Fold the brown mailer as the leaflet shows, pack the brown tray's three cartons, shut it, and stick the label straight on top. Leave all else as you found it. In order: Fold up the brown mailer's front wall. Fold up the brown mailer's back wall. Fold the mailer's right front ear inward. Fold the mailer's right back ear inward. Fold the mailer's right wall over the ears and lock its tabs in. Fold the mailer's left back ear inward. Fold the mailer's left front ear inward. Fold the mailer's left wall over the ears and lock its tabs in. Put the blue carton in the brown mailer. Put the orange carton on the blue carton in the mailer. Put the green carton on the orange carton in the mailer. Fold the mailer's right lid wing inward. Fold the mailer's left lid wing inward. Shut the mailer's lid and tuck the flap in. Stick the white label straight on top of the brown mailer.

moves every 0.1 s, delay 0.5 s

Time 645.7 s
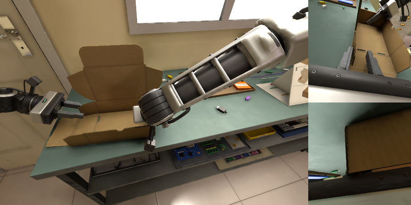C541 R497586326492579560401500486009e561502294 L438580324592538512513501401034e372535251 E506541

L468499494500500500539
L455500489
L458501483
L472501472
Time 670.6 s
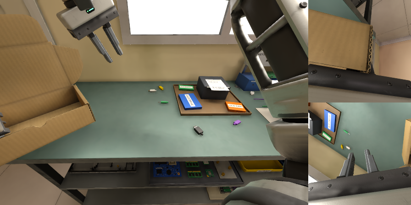C538 R472528338528593525430537439026e527485309 L406563292459579546425500434009e377527217 E472538

R545515517496511506500 L541513530500509499500
R545515517497512506500 L541514530500509500500
R544515517497511506500 L541514529501509500500
R544515517497511506500e540515498 L541513529501510499500
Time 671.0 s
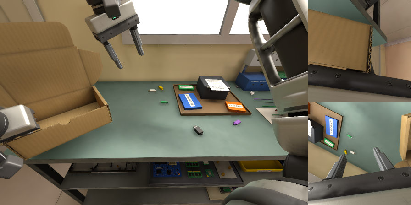C538 R487534344524596517421529447082e546487315 L420567302464579550418499442009e383529235 E472538

R544516517498511506500e538515495 L539515527500509499500
R544515516498511506500 L527521519501506500500
R544516516498511506500 L515526510501504500500
R543517516498511506500 L505522504
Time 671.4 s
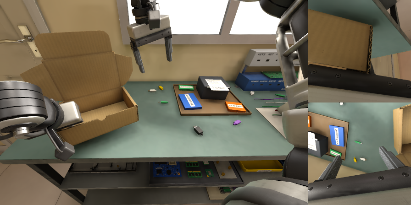C538 R509541352516598508409517462094e565494317 L440574317472579555411499455009e393531251 E472538

R541521515499511506500 L501514501
R531531512499508504500 L500506500
R519541507499504502500e516526499
R509548504e511528502
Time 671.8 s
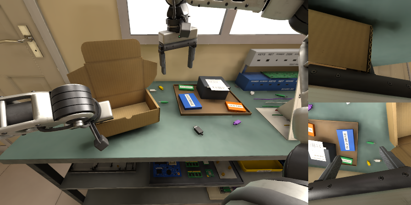C538 R526547358508600503404508475094e582502315 L452582325477579557407499464009e401536260 E472538

R503547501
R500530500
hold
L500500500
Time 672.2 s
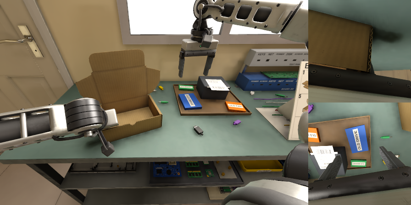C538 R542562365500600500401500489094e592513313 L453587326478579558406500465009e402538260 E472538

hold
hold
hold
hold
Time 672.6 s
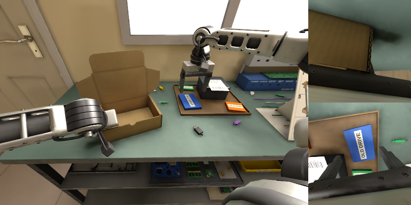C538 R543575365500600500401500489094e593519314 L453587326478579558407500464009e401538260 E472538

R499499500
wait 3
R498511499
R497522499500501500500
R498526499
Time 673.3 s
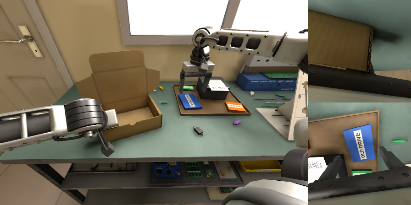C538 R542574365500600500401500489094e593519314 L453587326478579558407500464009e402538260 E472538

R499522499500500500497
R500517499
R501511500500500501497
R500505500
hold
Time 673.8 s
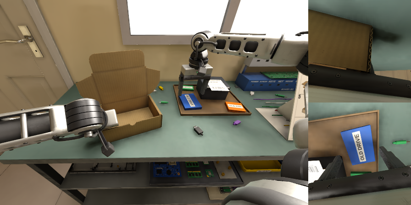C538 R542580365500600500401500490094e593521315 L453587326478579558407500464009e402538260 E472538

hold
R500500500500500500497
hold
R500500500500500500497
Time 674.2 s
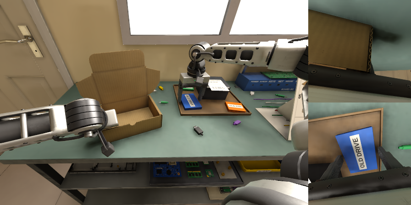C538 R542587364500600500401500489087e593522315 L453587326478579558407500464009e401538260 E472538

hold
R500500500500500500497
hold
R500500500500500500497
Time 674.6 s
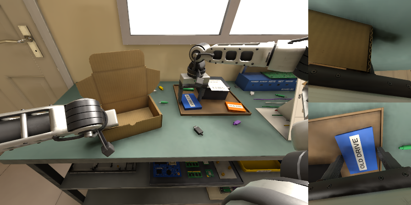C538 R542587364500600500401500489084e593522315 L453587326478579558407500464009e401538260 E472538

hold
hold
hold
R500479500 L500500500500500500517
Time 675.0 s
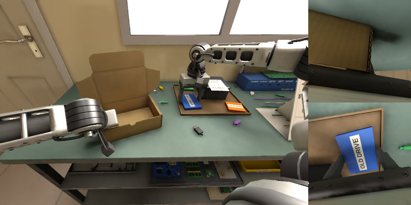C538 R542587364500600500401500489077e593522315 L453587326478579558407500464009e401538260 E472538

R499459499 L500497499500500500527
R493452494501498500500 L500480495
R485459486500495500500 L502461489500499500500
R475472476500492500500 L502455485499498497500
R468485469500489499500 L499460484497496493500
R464491467500488499500e488488505 L495470483493492485500
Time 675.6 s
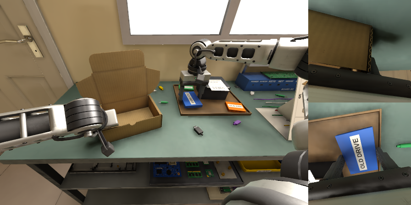C538 R541578364500600500401500489077e593520314 L453587326478579557406500465036e401538260 E472538

R463493468500488500500e485486506 L494478482490488478500
R460495472499491501500e479486509 L492481483488486475500
R456496477499494501500e472486512 L491482484488485475500
R454499482e465486513 L491485488488485475500
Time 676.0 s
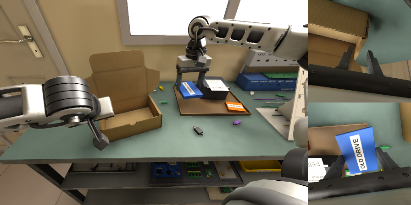C538 R532566355500600500402500478077e591516315 L453570320481581555408504461036e399529258 E472538

R452501486500499500500 L492488493488486475500
R452501489 L492489497489486475500
R452502490 L492489498489486475500
R452505489 L492488499489486475500
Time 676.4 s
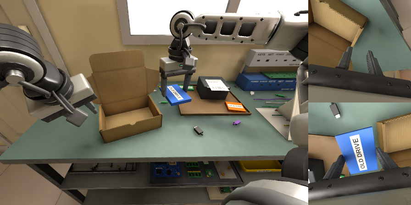C538 R512563341500600500407500464077e582510318 L449560312505593538426529439036e392530250 E472538

R456511489e457497506 L492488499489486475500
R467525492e467503505 L491489499489486475500
R479538496 L491489499489486474500
R491542499 L493490501488486475500
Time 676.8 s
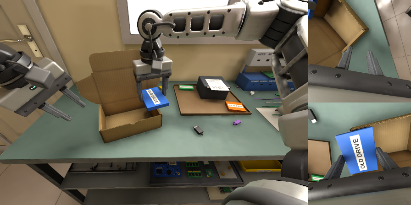C538 R493564337500600500407500464077e564505324 L446555310530591527451539422036e388534245 E472538

R497538500 L493490504488486475500
R500528500 L491488512489486475500
R500517499 L488488523489486476500
R501507500 L488489535490487477500
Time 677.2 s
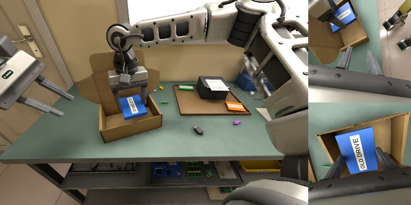C538 R478574333500600500407500464077e549507326 L442550310559578522485537409036e385540239 E472538

R501502500500500500511 L490490544491488479500
L499494545492490482500
R500500500 L511498541494491486500
L528504531497495492500
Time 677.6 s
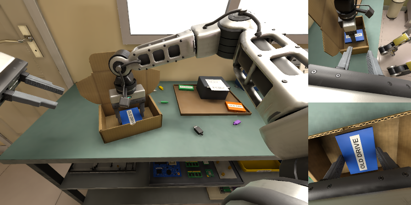C538 R478587333500600500407500464077e547513328 L438545315579556525516521403036e385546237 E472538

L540509522499498498500
L538511515
L530510510
L525510509
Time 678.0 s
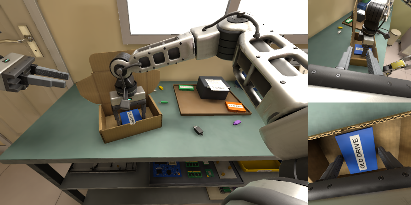C538 R478587333500600500407500464088e547513328 L439542335588535533535500406036e392547248 E472538

L524509509500500500464
L515506506
hold
hold
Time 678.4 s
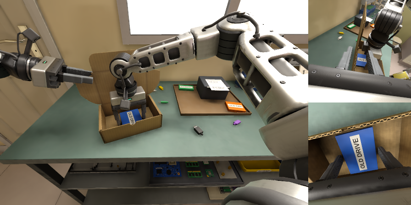C538 R478587333500600500407500464088e547513329 L454547342588535534536500407036e398550254 E472538

hold
hold
hold
hold
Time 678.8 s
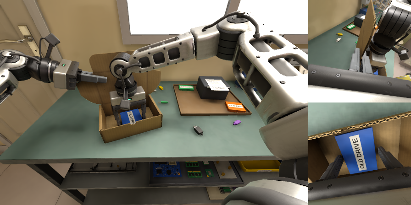C538 R478587333500600500407500464088e547513329 L459548344588535534536500407003e401551257 E472538

R500477500
R502455501e506478493
R509448502
R519455504
R533470508
R545485511
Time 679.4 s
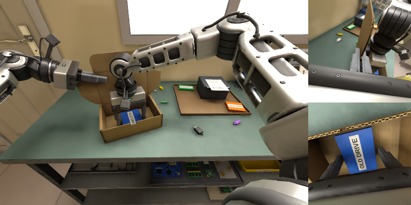C538 R478584333500600500407500464088e548512328 L459548344588535534536500407002e401551257 E472538

R551494512e547505491
R552497512e546507488
R552499512e545510486
R552500512500501499497
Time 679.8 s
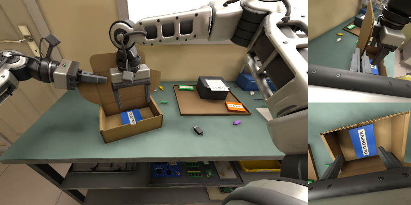C538 R489565336500600500407500464088e557505325 L459548344588535534536500407002e401551257 E472538

R553501511500504499500
R553501510500507500500
R553502509500509500500
R552503508500511499500
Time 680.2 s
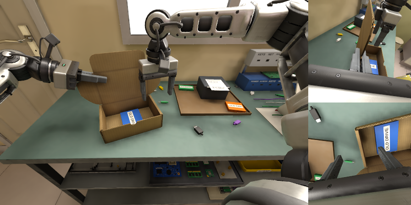C538 R508563340499600500407499464088e578508320 L459548344588535534536500407002e401551257 E472538

R552504508500511499500
R553504508500511499500
R553504508500512499500
R552504509500512500500
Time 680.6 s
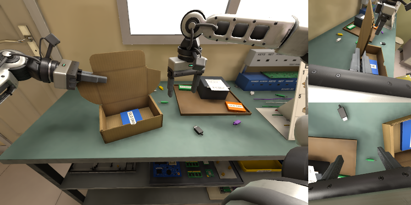C538 R534564345499600500403499475085e595517312 L459548344587535534536500407002e401551257 E472538

R552503509500511500500
R553504508500511499500
R553504508500511499500
R551506508500511499500
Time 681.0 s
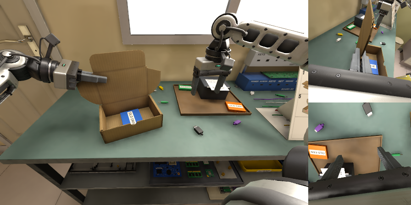C538 R557566349500600500400500492085e607527302 L459548344587535534536500407002e401551257 E472538

R542515507500509499500e505514488
R532523505500507499500e504515489
R517517503
R505506501
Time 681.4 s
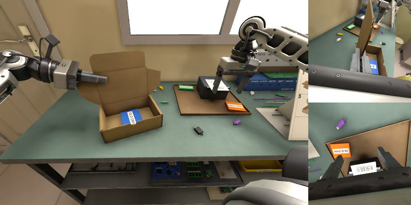C538 R580567352499600500400499509085e613535293 L459548344587535534536500407002e401551257 E472538

R500501500500500500500
hold
R499502501
R497511500500502500500
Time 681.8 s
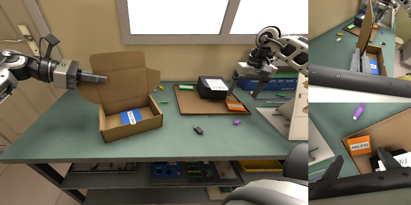C538 R591574354500600500401500517085e615541289 L459548344587535534536500407002e401551257 E472538

R495520499
R496524499500501500500
R498522500500501500497
R500517500
R500511500500500500497
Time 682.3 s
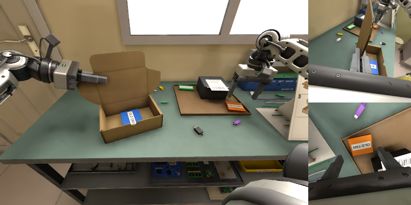C538 R591575354500600500402500517085e615541289 L459548344587535534536500407002e401551257 E472538

R500506500
R500502500500500500497
hold
R500500500500500500497
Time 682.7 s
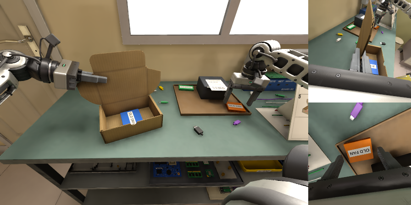C538 R590586354500600500402500520082e615542287 L459548344587535534536500407002e401551257 E472538

hold
R500500500500500500497
hold
R500500500500500500497
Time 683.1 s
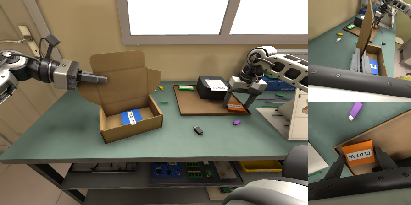C538 R590587354500600500402500520076e615542287 L459548344587535534536500407002e401551257 E472538

hold
R500500500500500500497
hold
hold
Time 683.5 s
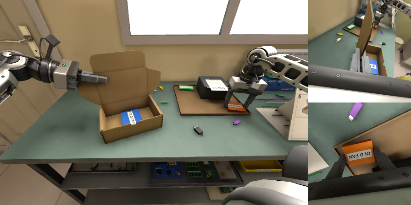C538 R590587354500600500402500520070e615542287 L459548344587535534536500407002e401551257 E472538

hold
R500478500
R498458500
R489455499500503500500
R480465497500507500500
R470477496500512500500
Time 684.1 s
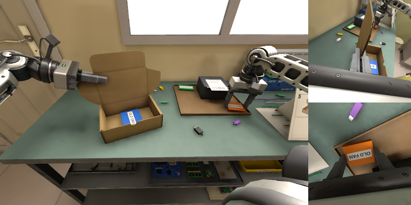C538 R590587354500600500402500520067e615542287 L459548344587535534536500407002e401551257 E472538

R462488495500516500500
R458495494500518500500
R456497494500519500500
R456497494500519500500
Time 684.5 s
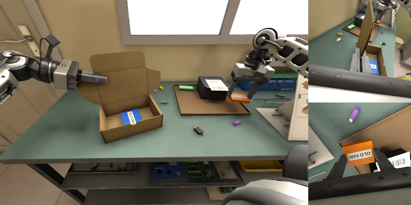C538 R584569353500600500404500527067e614538291 L459548344587535534536500407002e401551257 E472538

R456497494500518501500
R456497493500518501500
R456497493500518501500
R456497494500519500500e481480519
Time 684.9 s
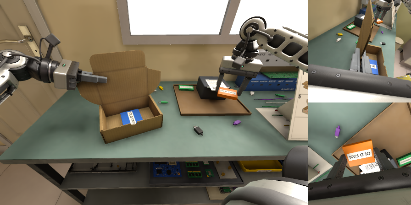C538 R568566351501600500412500548067e611532297 L459548344587535534536500407002e401551257 E472538

R456497494500519500500e478478519
R455497494500518501500e475479519
R456498493500518501500e474481518
R456498493500518501500
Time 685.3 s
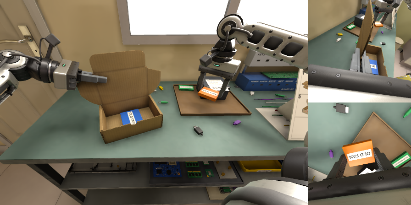C538 R546565347500600500431500572067e605526304 L459548344587535534536500407002e401551257 E472538

R455498492500516500500
R453499491500509500500
R452500490500503501500
R451500490e460486513
